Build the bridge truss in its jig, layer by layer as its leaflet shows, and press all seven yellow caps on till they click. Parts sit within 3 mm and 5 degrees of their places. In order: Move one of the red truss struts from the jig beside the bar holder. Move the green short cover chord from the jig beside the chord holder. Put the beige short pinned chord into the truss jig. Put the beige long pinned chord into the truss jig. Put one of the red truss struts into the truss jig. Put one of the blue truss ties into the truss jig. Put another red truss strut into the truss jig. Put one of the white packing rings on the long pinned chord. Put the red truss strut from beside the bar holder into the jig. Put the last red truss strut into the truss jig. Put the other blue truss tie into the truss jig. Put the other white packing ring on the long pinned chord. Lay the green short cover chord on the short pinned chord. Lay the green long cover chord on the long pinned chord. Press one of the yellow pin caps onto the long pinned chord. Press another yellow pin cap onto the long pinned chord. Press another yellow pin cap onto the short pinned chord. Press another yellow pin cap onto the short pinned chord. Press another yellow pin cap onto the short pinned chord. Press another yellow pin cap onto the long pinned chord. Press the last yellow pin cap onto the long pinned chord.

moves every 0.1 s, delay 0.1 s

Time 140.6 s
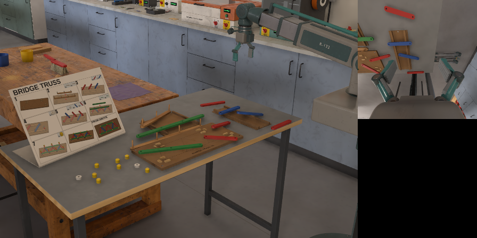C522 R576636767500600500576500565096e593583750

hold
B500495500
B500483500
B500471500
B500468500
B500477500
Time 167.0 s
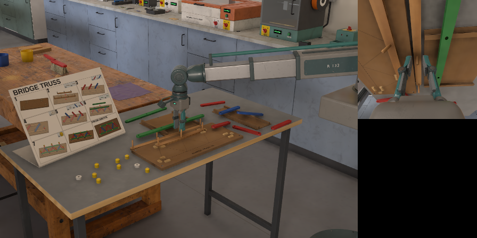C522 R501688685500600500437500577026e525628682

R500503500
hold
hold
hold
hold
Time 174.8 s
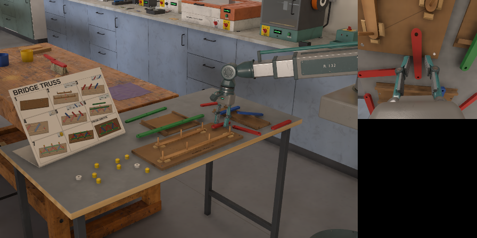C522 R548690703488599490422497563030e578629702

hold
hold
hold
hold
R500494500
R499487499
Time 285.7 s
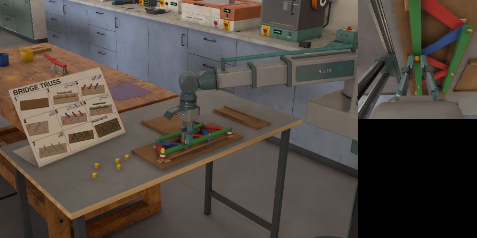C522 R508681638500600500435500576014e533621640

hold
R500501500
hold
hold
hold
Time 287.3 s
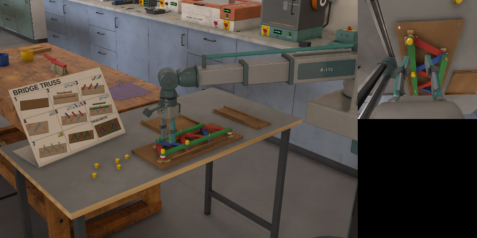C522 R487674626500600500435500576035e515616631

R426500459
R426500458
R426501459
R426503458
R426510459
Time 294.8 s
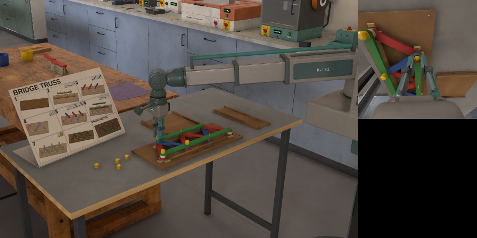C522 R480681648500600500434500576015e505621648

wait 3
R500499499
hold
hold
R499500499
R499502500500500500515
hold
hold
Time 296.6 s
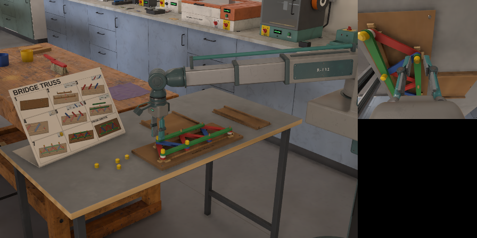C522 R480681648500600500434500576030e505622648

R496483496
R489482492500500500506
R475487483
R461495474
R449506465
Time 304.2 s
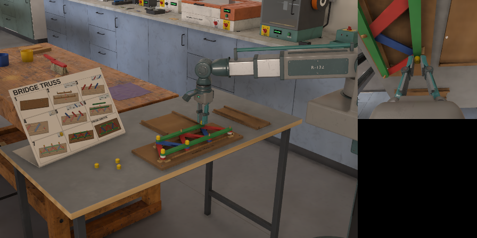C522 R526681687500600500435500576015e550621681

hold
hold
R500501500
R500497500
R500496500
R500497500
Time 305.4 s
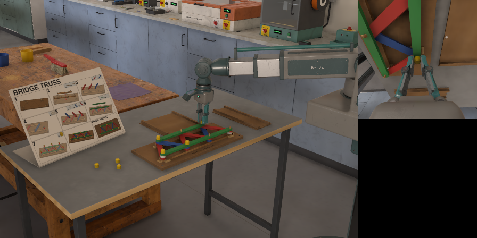C522 R526681687500600500435500576015e550621681

hold
hold
hold
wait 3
R500494500
R499488499
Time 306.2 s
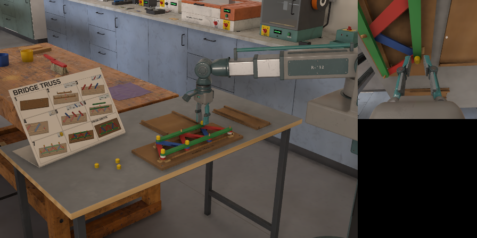C522 R526681687500600500435500576030e550621681

R495483496
R489482491500500500506
R475486481
R460491470
R448496461
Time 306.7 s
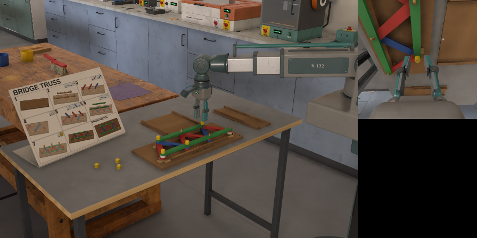C522 R522675684500600500435500576036e547617679

R441499455
R439500453
R438500452
R437500452
R437500451
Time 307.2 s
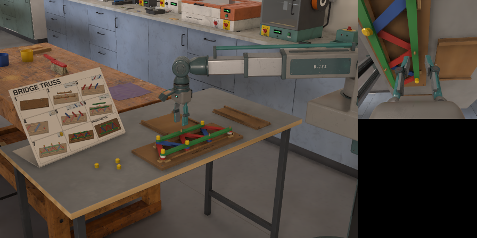C522 R500674668500600501435500576036e525616665

R437500451
R437500451499499501500
R437499452
R436499451
R436500451
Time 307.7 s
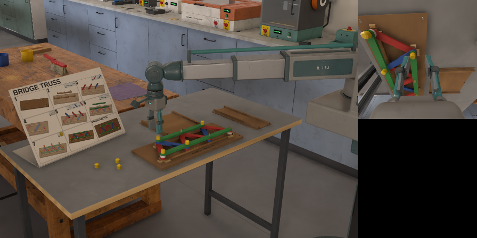C522 R475674648500600500435500576036e500616648

R437500451500500500500
R437501452
R437503452
R437510452
R438517452
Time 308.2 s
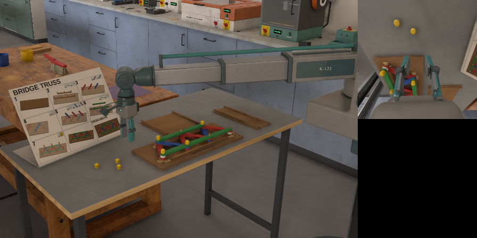C522 R449675629500600500435500576036e474616631

R444522456
R452524463
R465523473
R477520482
R488514491
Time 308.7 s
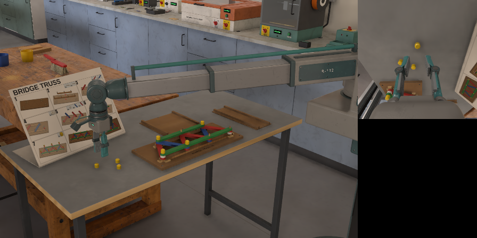C522 R428683612500600500435500576036e453624616

R495509496
hold
hold
hold
hold
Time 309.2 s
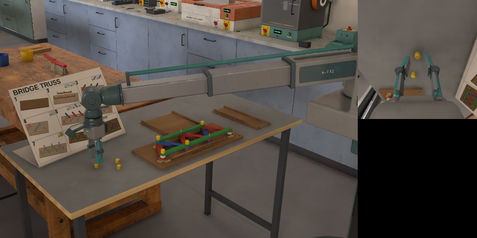C522 R425686610500600500435500576036e450627614

R500504501
R500508501
R500513501
R500515501
R500513501
R500510500500500500464
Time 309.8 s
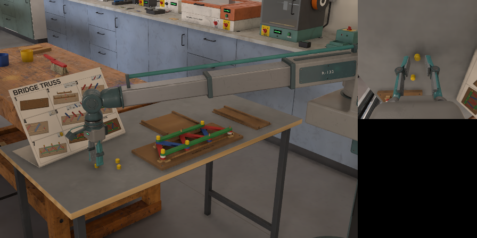C522 R425690610500600500435500576036e450630614

hold
R500503500
hold
hold
hold
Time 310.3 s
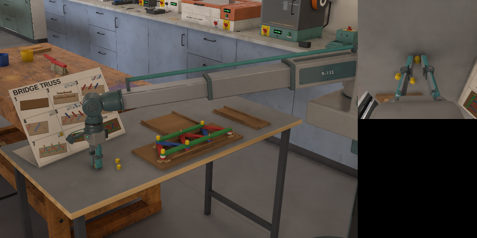C522 R425692610500600500435500576015e450632614

hold
hold
R500494500
R501487500
R505475503
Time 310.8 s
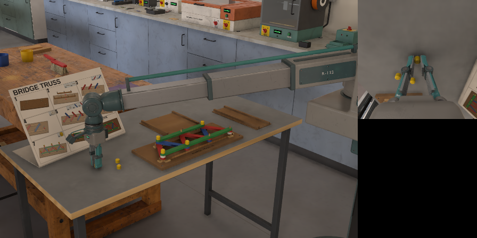C522 R425692610500600500435500576014e450632614

R512465509
R528459521
R544458533
R558466542
R565478547
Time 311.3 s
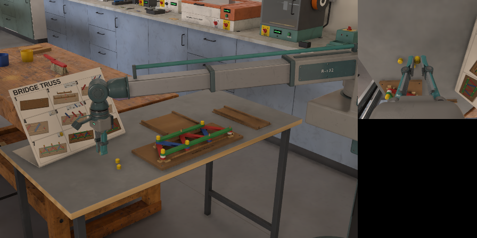C522 R432679616500600500435500576014e457620619

R568489550
R569495551
R570498551
R570499552
R571500551
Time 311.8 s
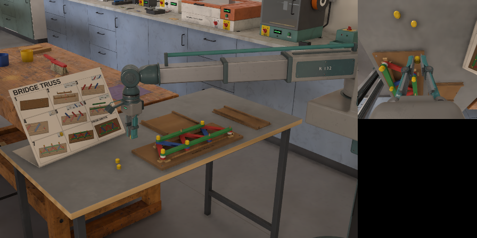C522 R459673635500600500435500576014e484615637

R570500552
R571500551
R569501550
R563502546
R554504539
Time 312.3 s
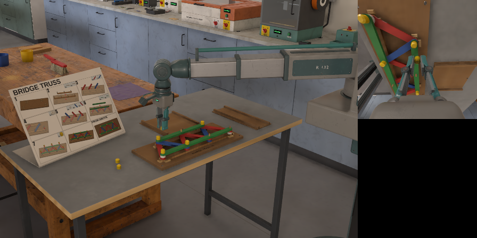C522 R487673656500600500435500576014e512615656

R539507528
R525510519
R513510510
R506508505
R502505502
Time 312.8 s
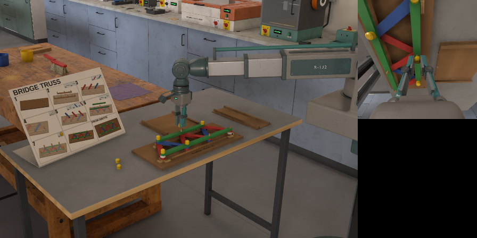C522 R502676667500600500435500576014e527617665

R501503500
R500502500
hold
hold
hold
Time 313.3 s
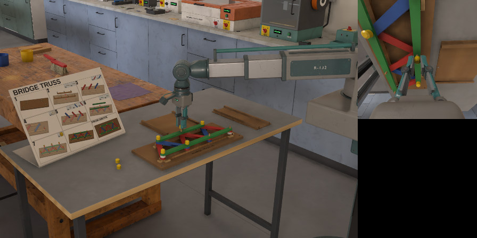C522 R503678668500600500435500576014e528619665

R500501499
R500503499
R500504499
R500505499
R500506500
R500508500
R500509500
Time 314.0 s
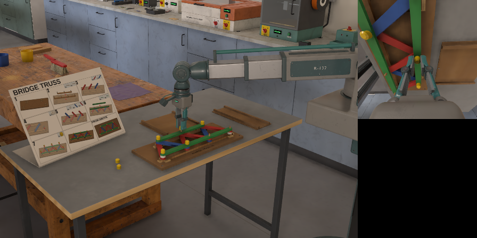C522 R503679667500600500435500576014e528620665

R500509500
R500508500
R500507500
hold
hold
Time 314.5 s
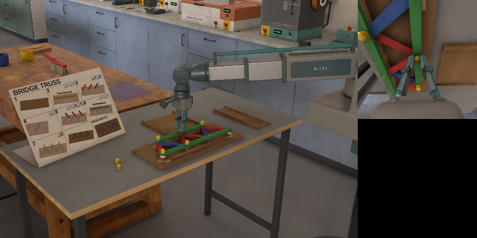C522 R503681667500600500435500576014e528622665

R500501500
R500497500
R500496500
hold
R500498500
hold
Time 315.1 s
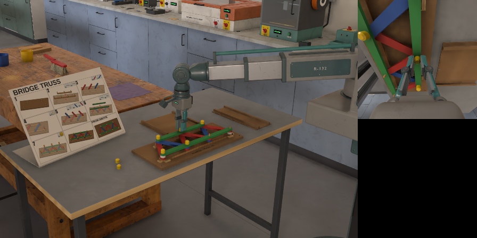C522 R503680667500600500435500576014e528621665

hold
R500501500
R500502500500500500515
hold
hold
hold
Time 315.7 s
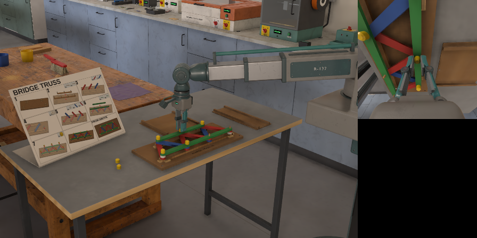C522 R503681667500600500435500576015e528622665

hold
hold
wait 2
R500494500
R499488499
R495483496
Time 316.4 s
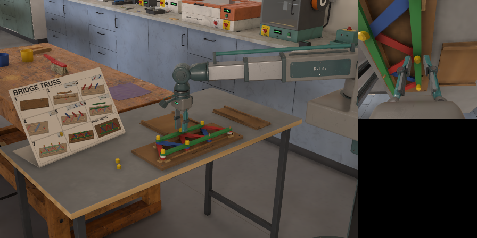C522 R503680667500600500435500576029e528621665

R489482491500500500506
R475485480
R461490469
R448495459
R441498454
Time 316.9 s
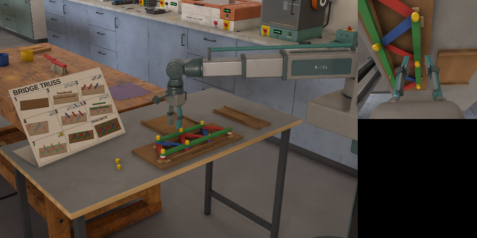C522 R494674661500600500435500576035e521616661

R438500451
R437500450
R437501449
R437503449
R437510449
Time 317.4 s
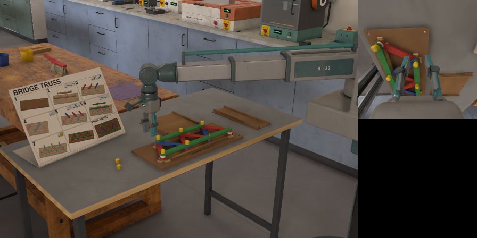C522 R470674641500600501435500576035e497616644

R438517450
R444522455
R452525462
R465523472
R478519481
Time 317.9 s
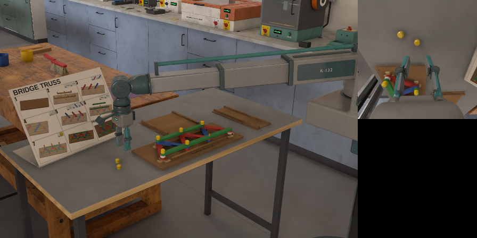C522 R447682623500600501435500576035e473622627

R488513490
R495509496
hold
hold
hold
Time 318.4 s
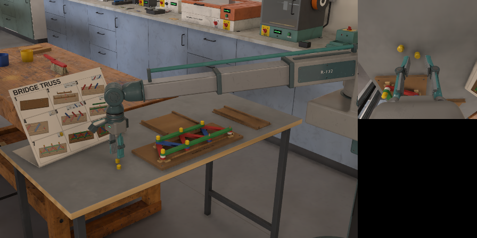C522 R443686620500600500435500576035e467627623

hold
R500504500
R500509501
R500513501
R501516501
R501513500
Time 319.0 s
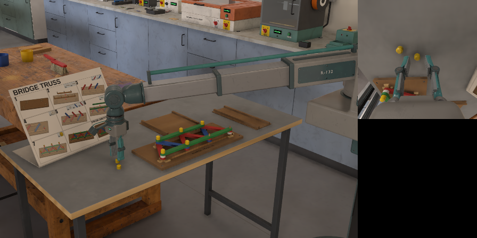C522 R443689620500600500435500576035e468629623

R500509500500500500464
R500505500
R500503500
R500502500
hold
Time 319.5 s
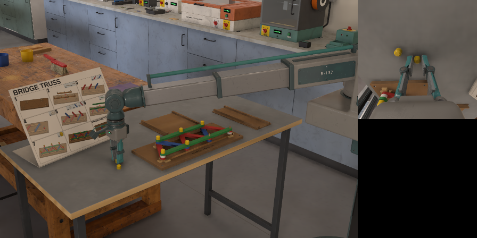C522 R443692620500600500435500576015e468632623

hold
hold
hold
R500495500
R501487500
R506475502
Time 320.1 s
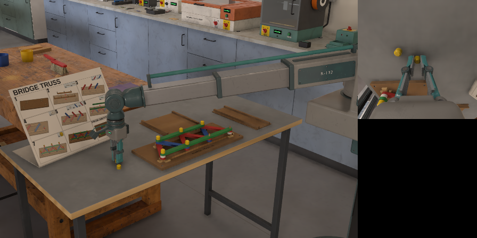C522 R443692620500600500435500576014e468632623

R514465506
R532460514
R550460521
R565469528
R574479531
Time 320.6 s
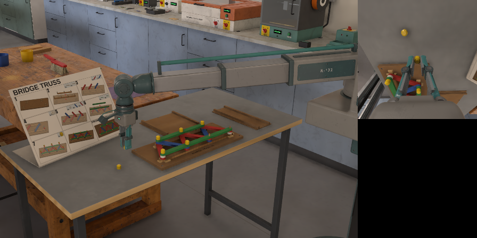C522 R454678624500600500435500576014e476621626

R578490533
R579496533
R579499534
R579500534
R579500533
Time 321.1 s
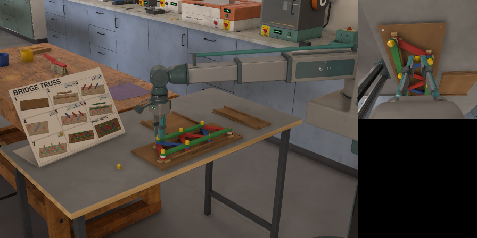C522 R485674638500600500435500576014e507616638

R580500534
R580500534
R579500533
R571501530
R561502525
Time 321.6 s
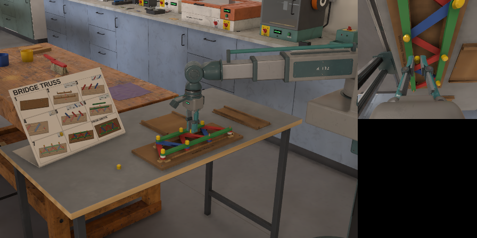C522 R516674651500600500435500576014e538616650

R544505518
R529507512
R515508507
R506507503
R502505501
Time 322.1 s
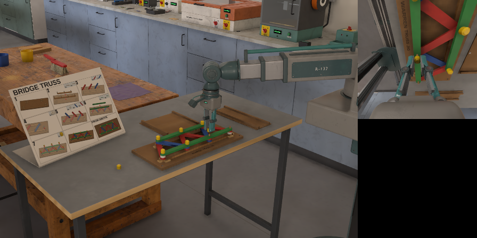C522 R531676658500600500435500576014e556617656

hold
hold
R500501500
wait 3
R500501500
R500503499
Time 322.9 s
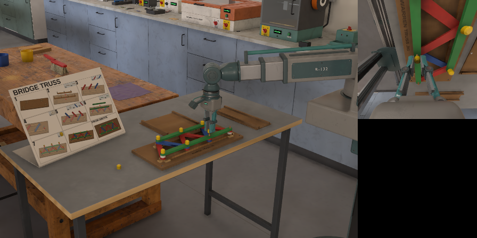C522 R531678658500600500435500576014e556618657

R500504499
R500505499
R500506500
R500507500
R500508500
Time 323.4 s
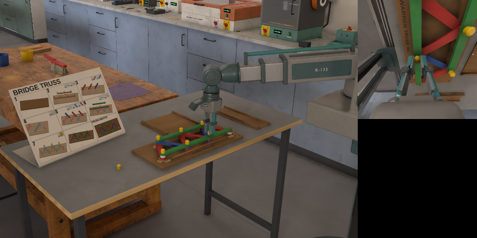C522 R531679657500600500435500576014e556619656

R500508500
R500508500
R500507500
hold
R500507500
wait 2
